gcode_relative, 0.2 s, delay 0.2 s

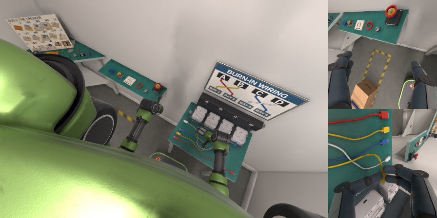R 424 -73 82, 26 69 -68, 9 68 73, 1, tips 0 -8 125, 12 9 131, -12 12 131. L 416 291 181, 38 51 -77, 19 -86 -48, 126, tips 0 75 145, 12 -74 147, -12 -74 147. Base. Camera 85 28 998, 38 20 -90, 46 -89 0

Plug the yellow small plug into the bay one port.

T1 G91 G1 X11.5 Y10.2 Z-9.7 A0.6 B0.6 C2.2 S0.0
T2 G91 G1 X0.9 Y0.2 Z-0.5
